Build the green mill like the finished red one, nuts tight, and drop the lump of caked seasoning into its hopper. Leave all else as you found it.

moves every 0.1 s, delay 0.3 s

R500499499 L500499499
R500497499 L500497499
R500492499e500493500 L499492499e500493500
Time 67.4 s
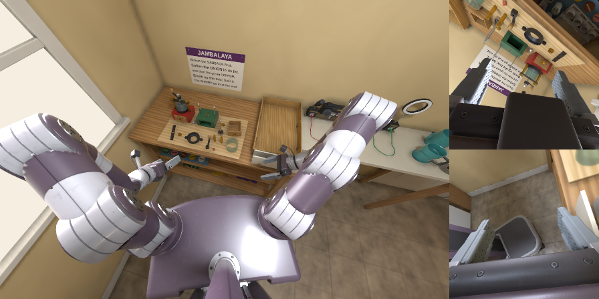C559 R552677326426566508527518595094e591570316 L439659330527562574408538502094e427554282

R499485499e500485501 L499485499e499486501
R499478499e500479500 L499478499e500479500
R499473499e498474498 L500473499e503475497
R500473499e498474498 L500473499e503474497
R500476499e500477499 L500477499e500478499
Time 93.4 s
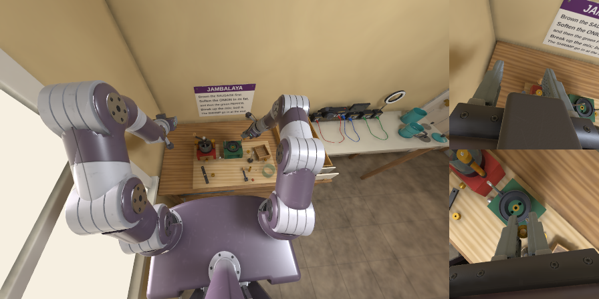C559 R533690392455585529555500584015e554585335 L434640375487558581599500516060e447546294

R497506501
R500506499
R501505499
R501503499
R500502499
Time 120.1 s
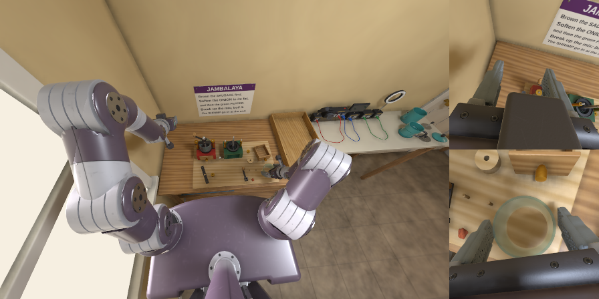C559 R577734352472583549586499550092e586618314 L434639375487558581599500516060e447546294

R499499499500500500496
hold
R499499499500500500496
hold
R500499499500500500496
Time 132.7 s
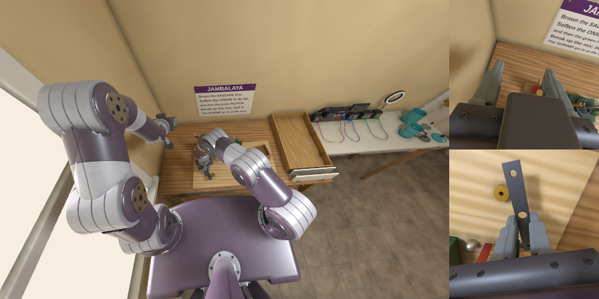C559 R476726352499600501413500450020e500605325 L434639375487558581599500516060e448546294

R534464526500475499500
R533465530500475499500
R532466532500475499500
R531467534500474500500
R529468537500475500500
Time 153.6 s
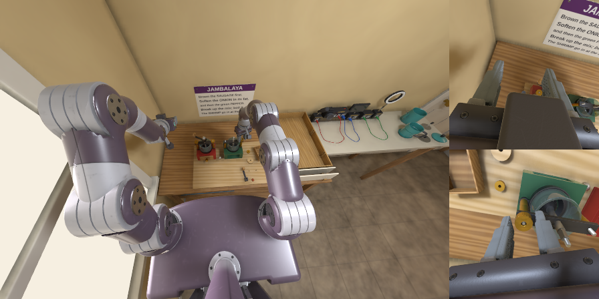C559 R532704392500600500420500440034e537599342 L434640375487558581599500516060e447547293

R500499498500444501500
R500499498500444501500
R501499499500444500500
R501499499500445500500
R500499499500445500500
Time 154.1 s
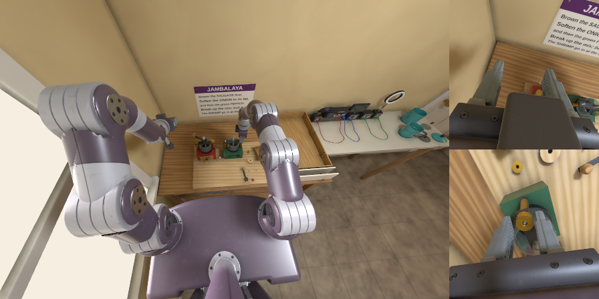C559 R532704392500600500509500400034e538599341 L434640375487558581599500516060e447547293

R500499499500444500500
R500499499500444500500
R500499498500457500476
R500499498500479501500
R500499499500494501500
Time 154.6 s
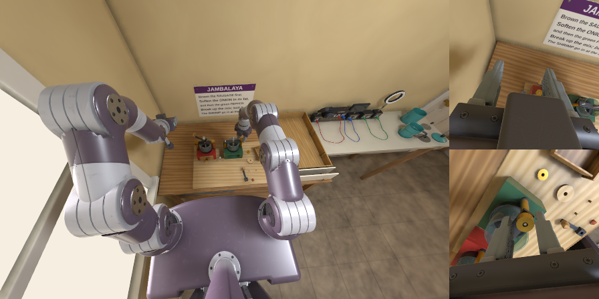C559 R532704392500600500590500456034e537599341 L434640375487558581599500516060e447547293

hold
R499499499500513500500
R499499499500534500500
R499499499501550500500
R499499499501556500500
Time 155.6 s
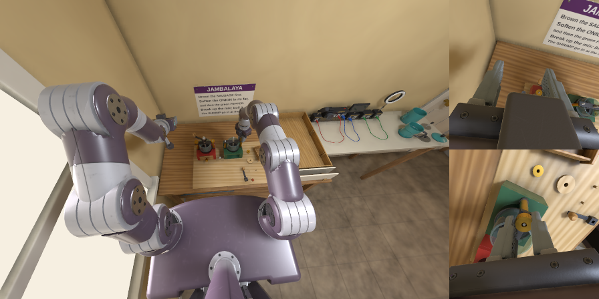C559 R532704392500600500547500412024e537599341 L434640375487558581599500516060e447547293

R499499500500557500500
R499499500500557500500
R499499500500556500500
R499499500500556500500
R499499500500557500500
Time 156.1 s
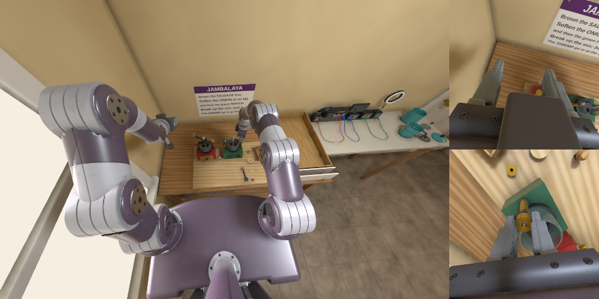C559 R532704392500600500449500414024e537599342 L434640375487558581599500516060e447547293

R499499500501557500500
R499499500501556500500
R499499500500557500500
R499499500500557500500
R500499500501557499500
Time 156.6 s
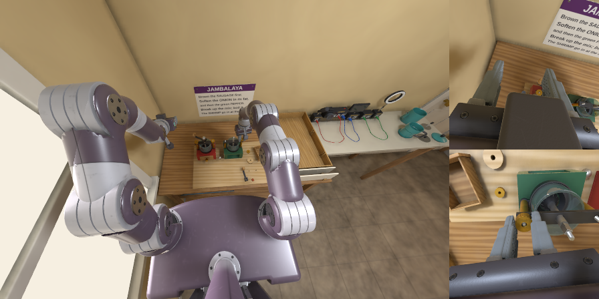C559 R532704392500600500400500499024e537599342 L434640375487558581599500516060e447547293

R500499500501557499500
R499499500501556500500
R499499500501557500500
R499499500500556500500
R499499500500556500500
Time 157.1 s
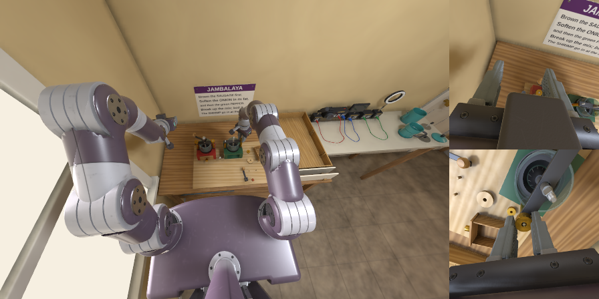C559 R532704392500600500447500585023e537600341 L434640375487558581599500516060e447547293

R499499500501556500500
R499499500501557500500
R500499500501557500500
R500499500500556500500
R500499500500544500500
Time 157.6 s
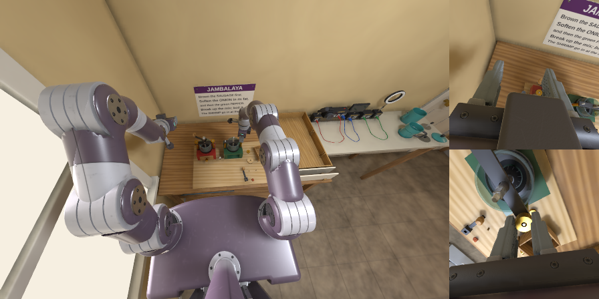C559 R532704392500600500544500590023e537600341 L434640375487558581599500516060e447547293

R499499500500522500500
R499499500501506500500
hold
hold
hold
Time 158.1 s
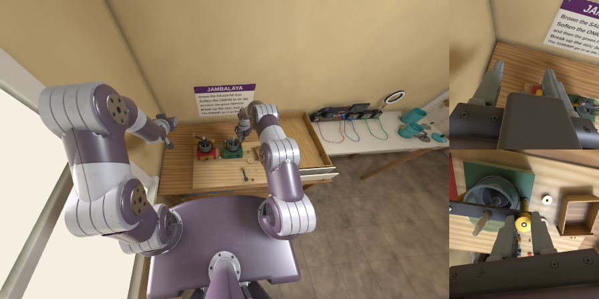C559 R532704392500600500592500539023e538600341 L434640375487558581599500516060e447547293

R500499500500500500511
hold
hold
hold
R500499498500487500500
R500499498500466500500e499498503 Le500501500
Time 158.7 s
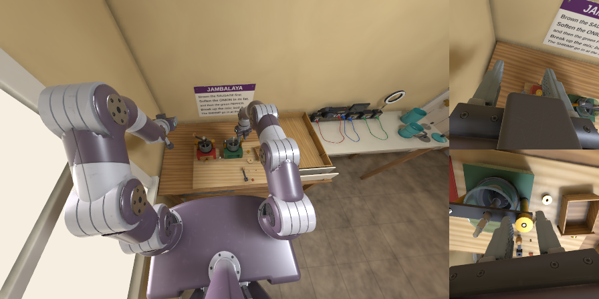C559 R532704393500600500592500539034e538600341 L434640375487558581599500516060e447547293

R500499498500450500500
R500499498500445500500
R500499499500444501500
R501499499500444501500
R501499499500444500500
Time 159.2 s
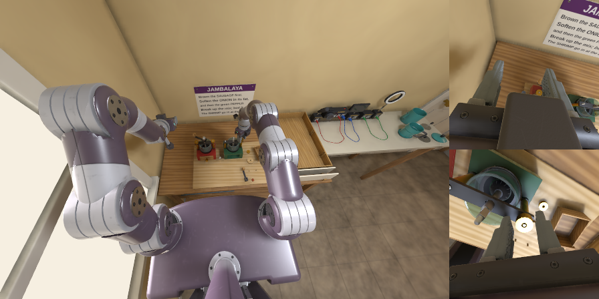C559 R532705392500600500560500580034e537599342 L434640375487558581599500516060e447547293

R500499499500445500500
R500499499500444501500
R500499499500444501500
R501499499500444500500
R501499499500444500500
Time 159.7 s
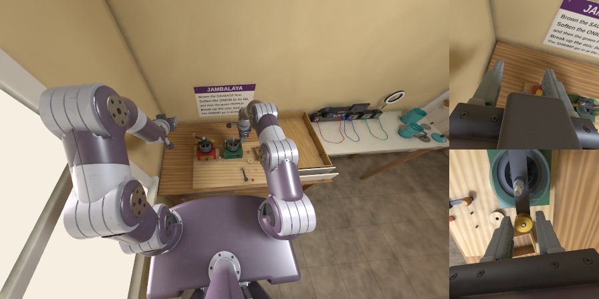C559 R532705392500600500464500593034e537599342 L434640375487558581599500516060e447547293

R500499499500444500500
R500499499500445500500
R500499499500445500500
R500499499500445500500
R500499498500444500500
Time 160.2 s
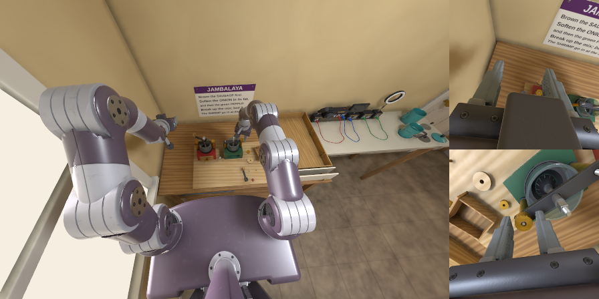C559 R532705392500600500401500517034e537599342 L434640375487558581599500516060e447547293

R501499498500444500500
R501499499499445500500
R500499499499445500500
R500499499500445501500
R500499499500444501500
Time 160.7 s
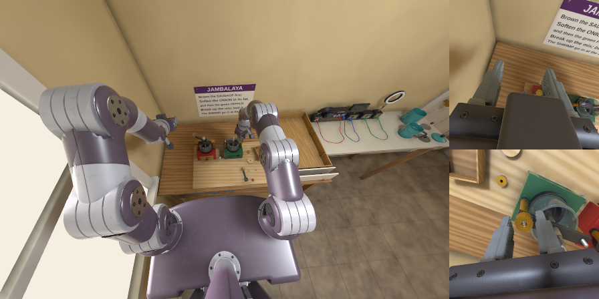C559 R532705392500600500434500425034e538600342 L434640375487558581599500516060e447547293

R501499499500445500500
R500499499500444500500
R500499499500445501500
R500499499500444501500
R501499499501444500500
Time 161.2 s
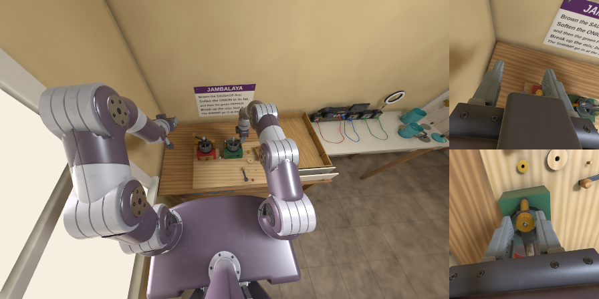C559 R532705392500600500529500404034e538600342 L434640375487558581599500516060e447547293

R501498499501444500500
R500499499500457500475
R500499498500478500500
R500499498500494500500
hold
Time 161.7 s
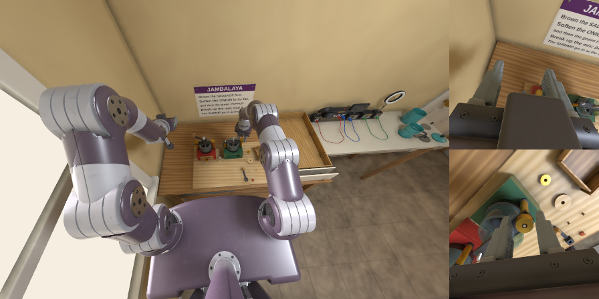C559 R532704393500600500596500473034e538600342 L434640375487558581599500516060e447547293

R500499498500512500500
R500500498500534500500
R500500498500550500500
R500500498500555500500
R500500499500557500500
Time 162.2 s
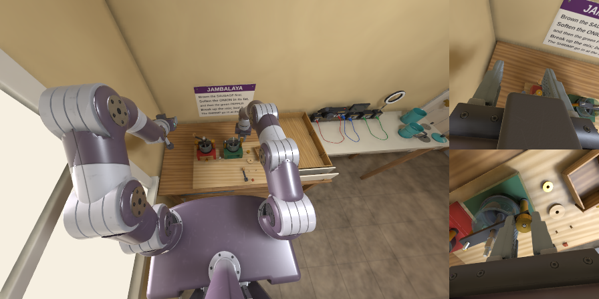C559 R532704392500600500596500472023e538600341 L434640375487558581599500516060e447547293

R499500499500556500500
R499500499500556500500
R499500499500556500500
R499500500500556499500
R499500500500556499500
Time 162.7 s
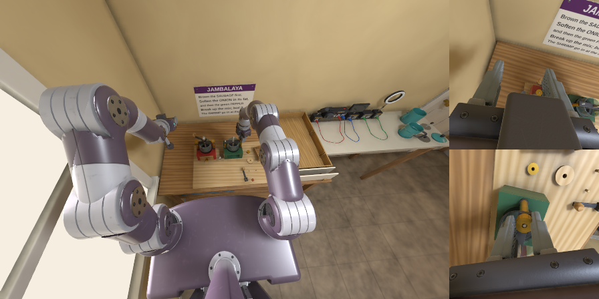C559 R532704393500600500527500404023e538600342 L434640375487558581599500516060e447547293

R499500501501556500500
R499500501501555500500
R499500501501555500500
R499500502501556500500
R500500502501556500500
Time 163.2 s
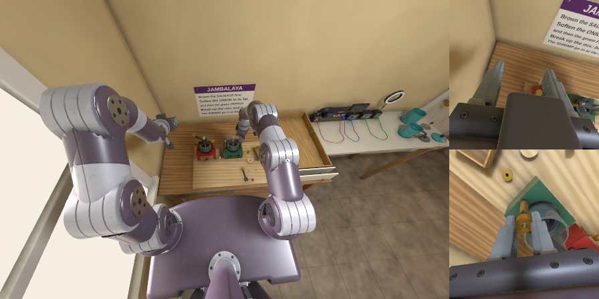C559 R532705392500600500432500427023e538600342 L434640375487558581599500516060e447547294

R500500502501555499500
R500500502501556499500
R501500502501556499500
R501500502501556500500
R501500502501556499500
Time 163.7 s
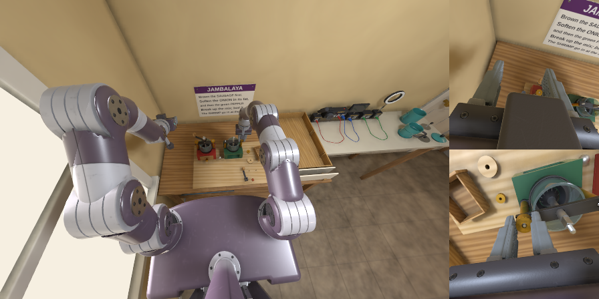C559 R532705392500600499402500519023e538600342 L434640375487558581599500516060e448547294

R502500502501555499500
R502500501501555499500
R502500501501556499500
R502500501501556499500
R502500500501556499500
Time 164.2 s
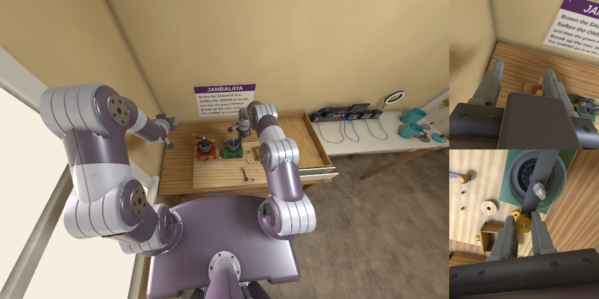C559 R532705393500600499465501594023e538601342 L434640375487558581599500516060e448547293

R502500500501556499500
R502500500501555499500
R502500499501555499500
R502500499501543499500
R502500499500523500500
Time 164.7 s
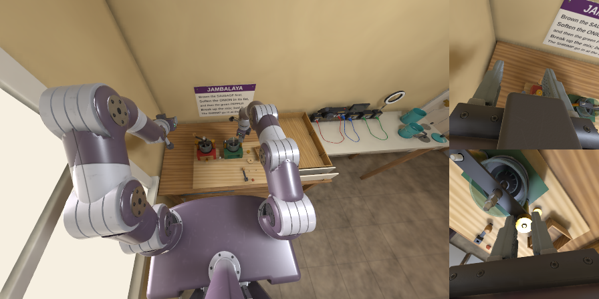C559 R532705393500600500562500578023e538600341 L434640375487558581599500516060e448547293

hold
hold
R501500499500499500511
hold
R501499499
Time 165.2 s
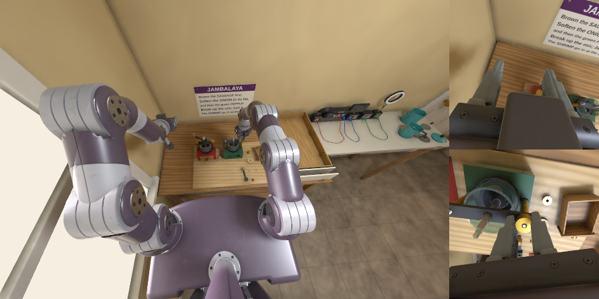C559 R532705393500600500592500539023e538600341 L434640375487558581599500516060e448547293

hold
R500498498500496500500
R500499499500478500500
R500499499500457500500
R500499499500446500500
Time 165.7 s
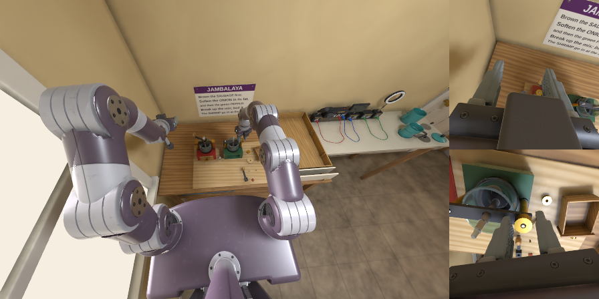C559 R532705392500600500592500540034e538600341 L434640375487558581599500516060e447547293

R501499499500445500500
R501499499500444501500
R500499498500444501500
R500499498500445500500e500498503 Le500501500
R500499499500444500500
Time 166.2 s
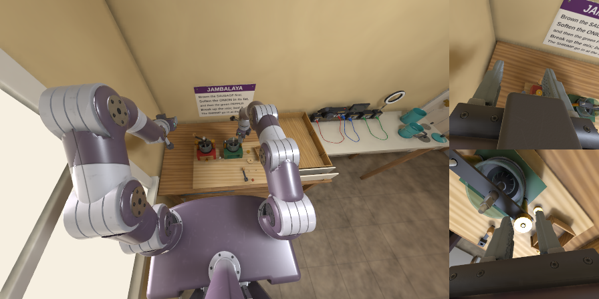C559 R532705393500600500533500594034e538601341 L434640375487558581599500516060e447547293

R500499499500444501500
R501499499500445501500
R501499499500445500500
R501499499500444500500
R500499498500444500500
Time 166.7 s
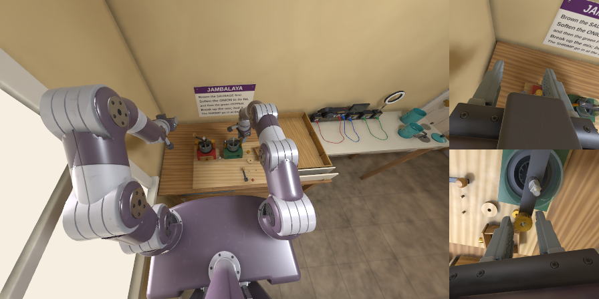C559 R532705393500600500437500578034e538600342 L434640375487558581599500516060e447547293

R500499498500445500500
R500499498500445500500
R500499499500444500500
R501499499500443500500
R501499499500444500500
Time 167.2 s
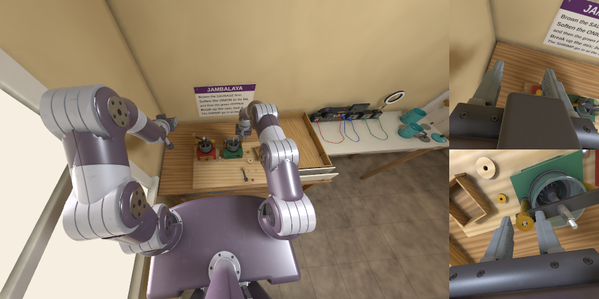C559 R532705392500600500401500488034e538600342 L434640375487558581599500516060e447547293

R500499499500445500500
R500499499500444500500
R500499499499444500500
R501499499499444500500
R501499499500444501500
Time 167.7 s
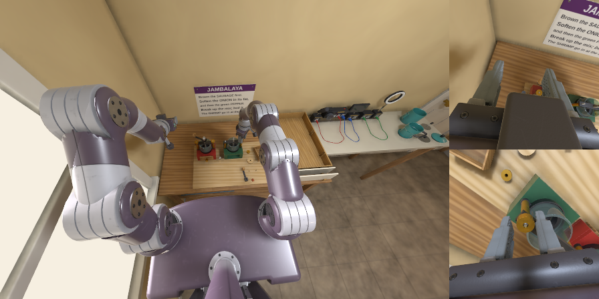C559 R532705392500600501459501409034e538600342 L434640375487558581599500516060e447547293

R501499499500444501500
R500499499500444501500
R500499498500445500500
R500499498501445500500
R500499499501448501475
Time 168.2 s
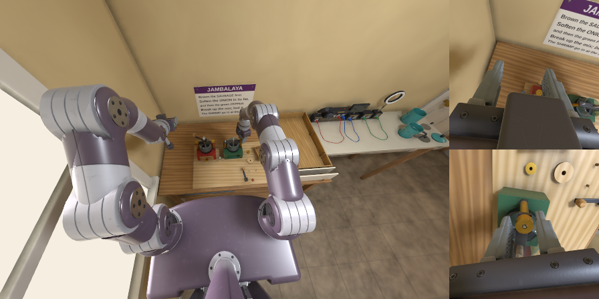C559 R533705392500600500557500418034e538600342 L434640375487558581599500516060e447547292

R500499499500468501500
R501499499500487500500
R502499498
R502499498500504500500
R502499498500524500500
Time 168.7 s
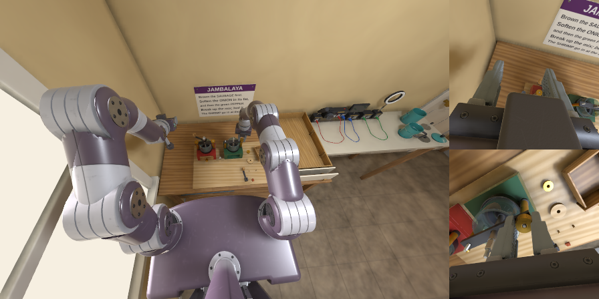C559 R533705392500600500599500484024e538600342 L434640375487558581599500516060e448547292

R502499498500544499500
R502499498500555499500
R501499498500556499500
R501499498500557500500
R501499498500556500500
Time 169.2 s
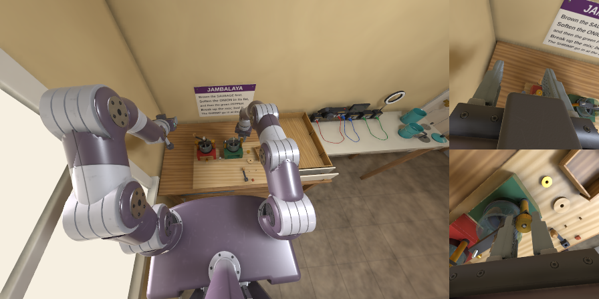C559 R533705392500600501584501446024e538600341 L434640375487558581599500516060e448547292

R501499499500556500500
R501499499500556500500
R501499499500556500500
R501499500500556500500
R501499500500557500500
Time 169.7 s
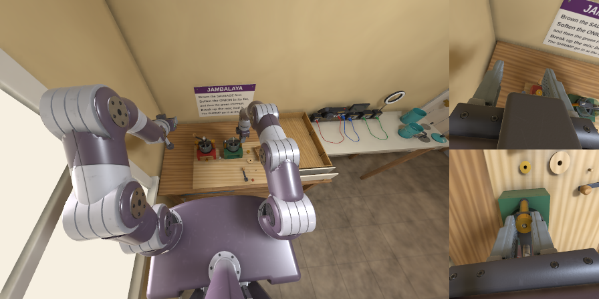C559 R533705392500600501496501400024e538600342 L434640375487558581599500516060e448547293

R501499500500556500500
R501499501500555500500
R501499501500556500500
R501499501500556499500
R502499501501555499500
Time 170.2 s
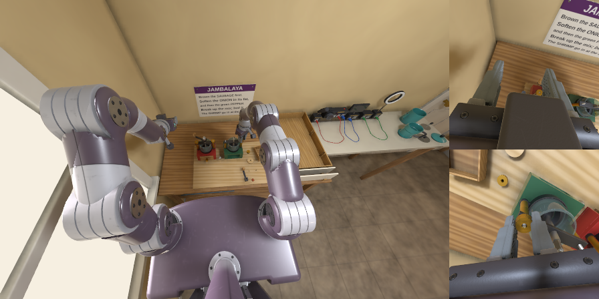C559 R533705392500600500413500451024e538600342 L434640375487558581599500516060e448547293

R502499501501556499500
R502499501501556500500
R503500501501556500500
R503500501501556499500
R503500500500557499500
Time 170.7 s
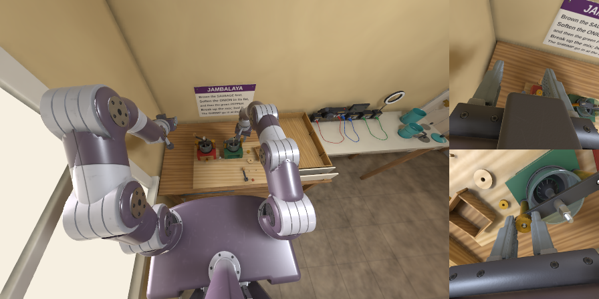C559 R533705392500600500412500548024e538601342 L434640375487558581599500516060e448547293

R503500500500555499500
R503500500500555499500
R503500500500556499500
R503500499501556499500
R503500499501555499500
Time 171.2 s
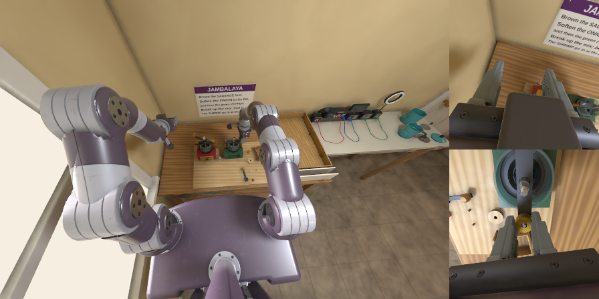C559 R532705392499600500496500600023e538601342 L434640375487558581599500516060e448547293

R503500499500555499500
R503500499500552499500
R503500499500533499500
R503500499500512499500
hold
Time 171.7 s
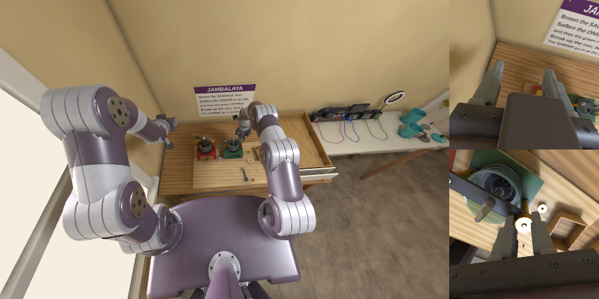C559 R532705392500600500583500556023e538601341 L434640375487558581599500516060e448547293

hold
R501499499500500500500
hold
hold
hold
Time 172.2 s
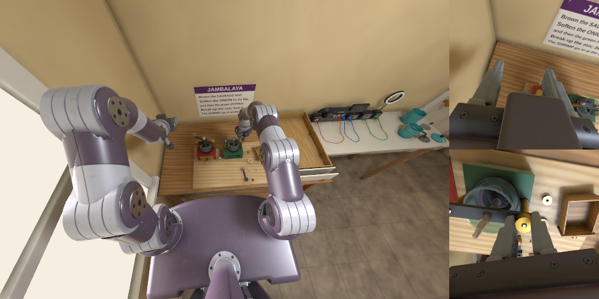C559 R532705393500600500592500539023e538601342 L434640375487558581599500516060e448547293

R500499499500500500500
hold
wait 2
R501499499500500500511
hold
hold
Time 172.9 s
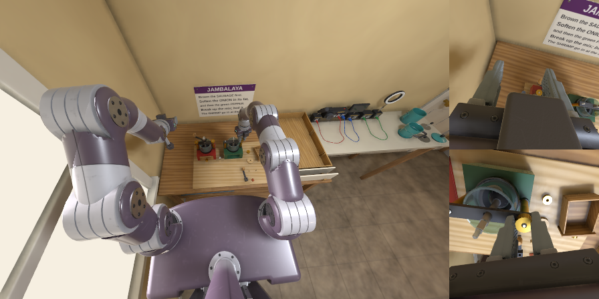C559 R532705392500600500592500538023e538601341 L434640375487558581599500516060e447547293

hold
R500499498
R500499498500485500500
R501499499500463500500
R502500499501448500500
R501500499500444500500
